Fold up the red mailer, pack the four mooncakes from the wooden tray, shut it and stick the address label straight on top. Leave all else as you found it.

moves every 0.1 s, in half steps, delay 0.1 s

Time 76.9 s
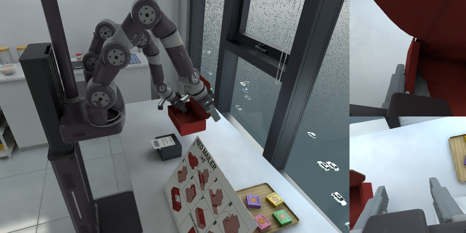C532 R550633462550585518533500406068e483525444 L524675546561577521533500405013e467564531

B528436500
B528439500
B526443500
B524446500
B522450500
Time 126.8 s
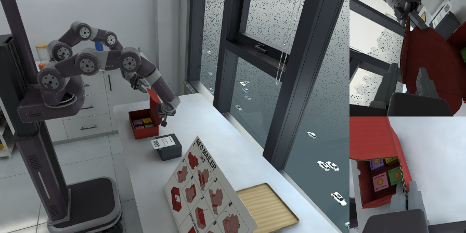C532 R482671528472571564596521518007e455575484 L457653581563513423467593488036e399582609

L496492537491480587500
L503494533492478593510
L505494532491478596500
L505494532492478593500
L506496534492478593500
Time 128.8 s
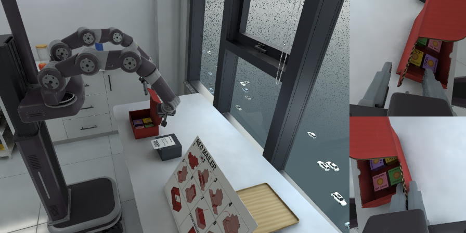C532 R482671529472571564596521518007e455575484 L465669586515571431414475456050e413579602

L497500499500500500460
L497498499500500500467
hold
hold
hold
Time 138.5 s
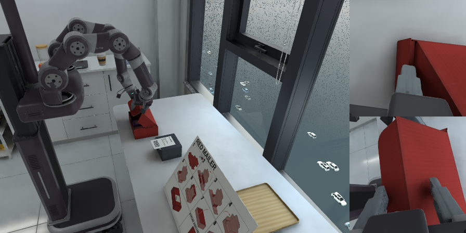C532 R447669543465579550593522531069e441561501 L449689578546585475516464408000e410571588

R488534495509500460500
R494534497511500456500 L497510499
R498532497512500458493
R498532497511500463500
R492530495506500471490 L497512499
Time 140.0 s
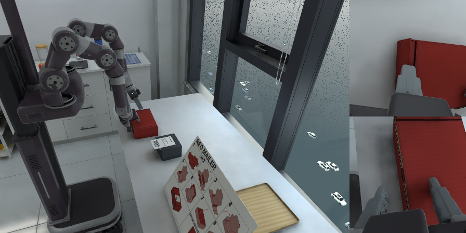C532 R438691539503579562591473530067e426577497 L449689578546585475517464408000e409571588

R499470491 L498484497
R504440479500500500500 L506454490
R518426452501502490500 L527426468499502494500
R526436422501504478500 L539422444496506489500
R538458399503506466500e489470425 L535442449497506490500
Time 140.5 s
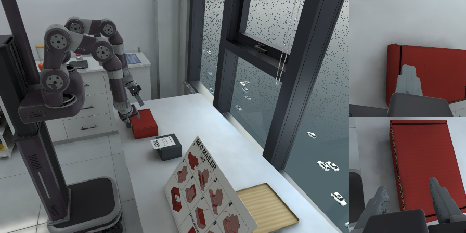C532 R440680533507578562591469529066e424567493 L452678574547584474515463408000e408564585

R548476388503508454464e496494419 L523466468497504495500
R553486385502510448500e507512413 L512486488
R553488385503512445500e516526405
R550488385503512445500e520538396
R551486382503512445500e519548387
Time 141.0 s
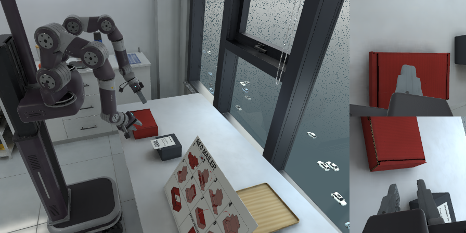C532 R453674505542565563572433520030e425566471 L457672568549582472512462408000e409558580

R551486382504512444500
R552486384504512444500
R550484385504514444500
R546484392502512448500
R528490430501508467500
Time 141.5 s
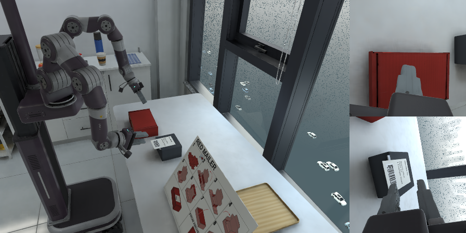C532 R467670476573533560534406510030e423580444 L457672568550582472512462408000e409558580

R510496473501504486500
hold
R498496501
hold
hold
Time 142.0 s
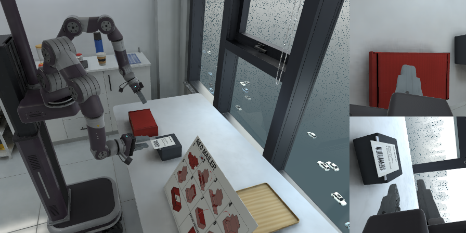C532 R470669470577525558524403509030e421586438 L457672568550582472512461408000e409558580

R493528527503488501500
R489558555506474503500
R488572570506468503500
R492568565506470503500
R505548548504480502500
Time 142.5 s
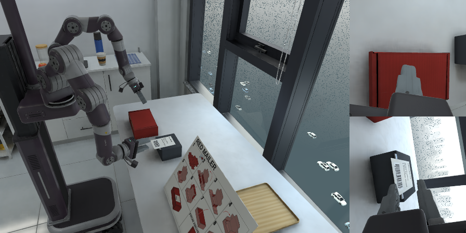C532 R468681481566523572524403509030e425597440 L457672568549582472512462408000e409558580

R522526529
R532510516
R530502512500500500500
R518498508
hold
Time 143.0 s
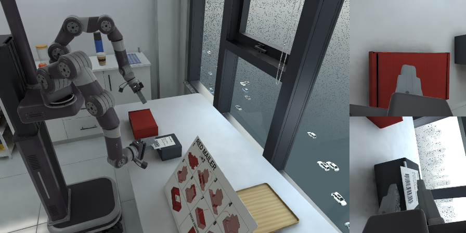C532 R474687487561522576524403509030e430605446 L457672568550582472512462408000e409558580

hold
R498498501
hold
R498498501500500500470
hold
hold
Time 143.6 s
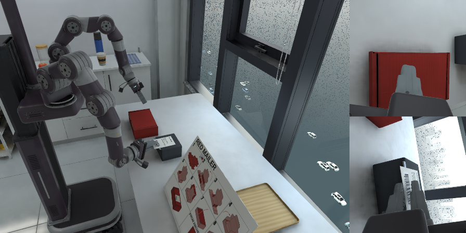C532 R475686487561522576524403509001e431605446 L457672568549582472512462408000e409558580

hold
hold
hold
R492486498
R486468496
R478450494
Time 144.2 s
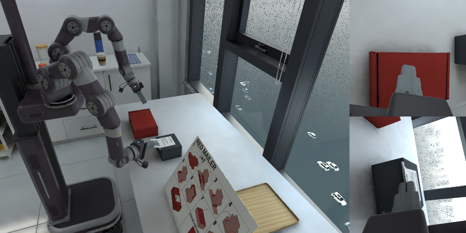C532 R475685487561522576524403508000e431604446 L457672568549582472512461408000e409558580

R473442497
R468444517
R463452540
R461472572502500499500
R459490596
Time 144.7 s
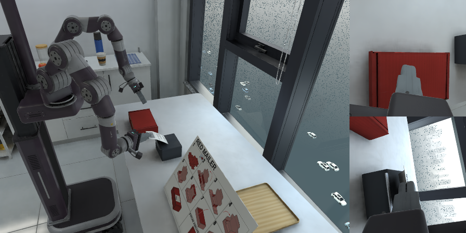C532 R468673489561523576525404509000e428590447 L457672568549582472512462408000e409558580

R458500606502502499500
R458500606e521510599
R458500606e520512613
R458500606e513514629
R456500607502502499500e492514644
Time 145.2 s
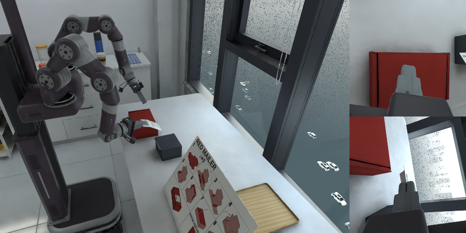C532 R458672514562523575525404509000e432590470 L457672568549582472512462408000e409558580

R456500607
R455500605
R457500600502502499500
R470498564
R485498523
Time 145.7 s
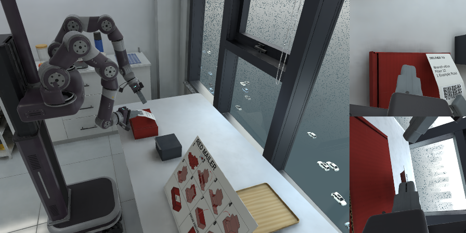C532 R448672541564522574524403508000e422592506 L457672568549582472512461408000e409558580

hold
hold
hold
hold
R496516500 L502506480
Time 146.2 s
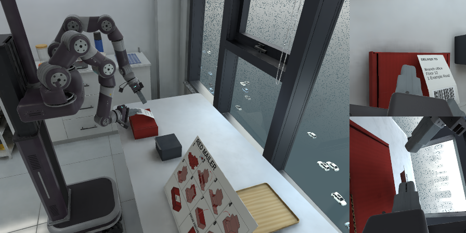C532 R446672543564522574524403508000e419592510 L457672568549582472512461408000e409558580

R492534502 L509514460
R488542500 L513520451
R485540495 L511520452
R484540493 L509520453
R485536495 L511520452
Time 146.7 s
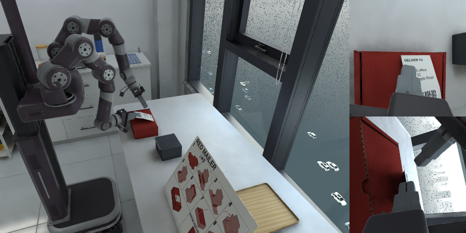C532 R444681543564522574524403508000e417602510 L460677558549582472512462408000e412563571

R489524497 L510528454
R495510499 L509538460
L505538476
L501530490
L499516498
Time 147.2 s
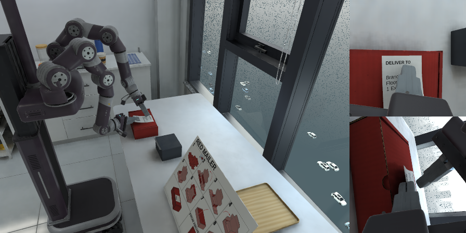C532 R442686543564522574524403508000e416606511 L462685549549582472512462408000e415570565

hold
hold
hold
L498500501
L498502501
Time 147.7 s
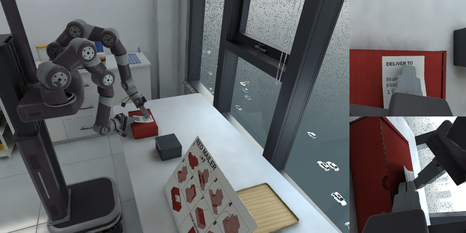C532 R442686543564522574524403508000e416606511 L462687549550582472512461408000e415572565

L498504501
L497504499
hold
hold
R497498499500500500514
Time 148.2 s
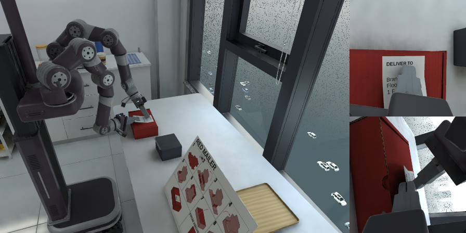C532 R442686543564522574524403508000e416606511 L462687549550582471511461409000e415573565

R497496499500500500509
hold
R497494495501496502500
R488492479503482505500
R478486459506466510500
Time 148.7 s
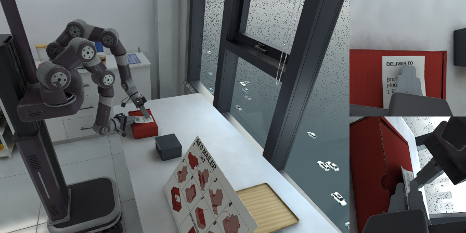C532 R442685542562523575525404508009e416605510 L462687549550582471511461409000e415573565

R479478433507462517500 L498496501
R485468416506466522500 L497488499
R494460404501474525500 L483484494
R501454395498482529540 L466484490
R503452391497486530540 L455494487
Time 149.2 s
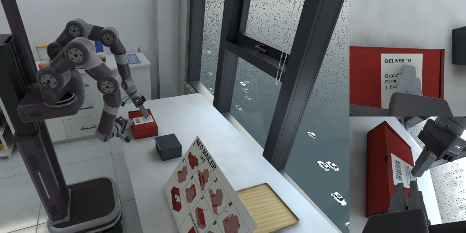C532 R439678523536528589540409512009e433596475 L460685548549582472512461408000e415571565

R505456397496488528537 L455506487
R504470428496490521500 L469518490
R501484462498494513500 L486520496
L498508501
R499496498 L497494502
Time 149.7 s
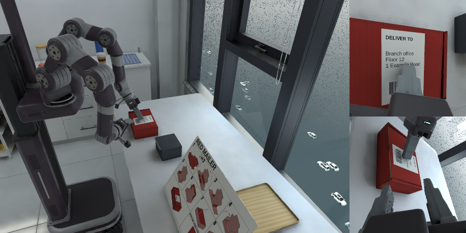C532 R440670505524535591555418518050e432580449 L453688546550582472511461408000e413572563

R498498501 L490484499
L479478496
L461486488
L451502484
L463516489
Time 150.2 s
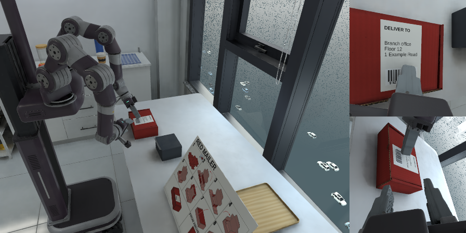C532 R440670505523535591555418518050e432580449 L448685544550582472512462408000e411568562

L485520497
L496510500
L498492501
L498466504
L493444511
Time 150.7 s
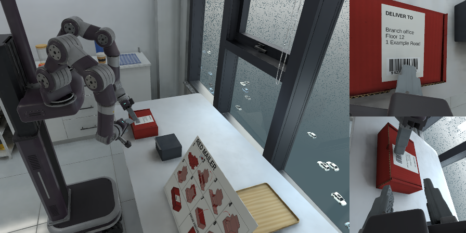C532 R440670505523535591555418518050e433580449 L445687543549582472512461408000e411571560

L477442544
L462450578
L454458599
L451460603500500500540
L451462603500500500540
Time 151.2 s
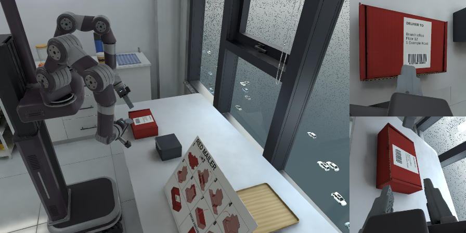C532 R440670505523535591555418518050e433580449 L437673559550582471511461408000e405558573

L451462603500500500540
L451462603501500502527
L452466596
L468478560
L486492524
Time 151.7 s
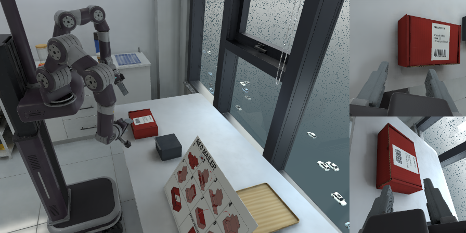C532 R440669505523535591555418518050e433580449 L425664584550582471511461408060e392548596

L498498504
hold
hold
hold
hold
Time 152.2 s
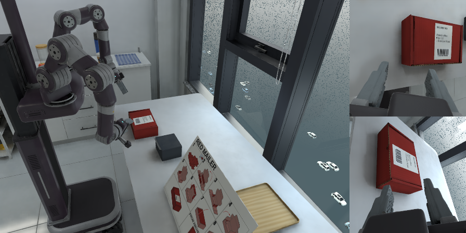C532 R440670505523535591555418518050e433580449 L424664585549582472511462408060e390547598

hold
hold
hold
hold
hold
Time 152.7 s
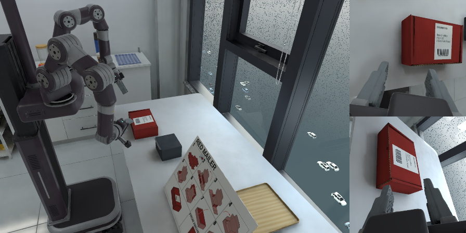C532 R440670505523535591555418518050e433580449 L424664585549582472511462408060e390547598

hold
hold
hold
hold
hold
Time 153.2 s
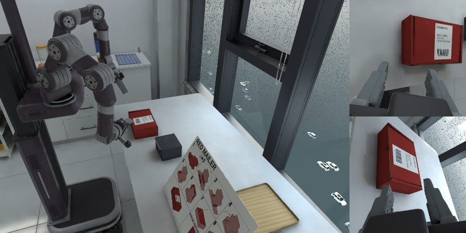C532 R440670505523535591555418518050e433580449 L424664585549582472511462408060e390547598

done
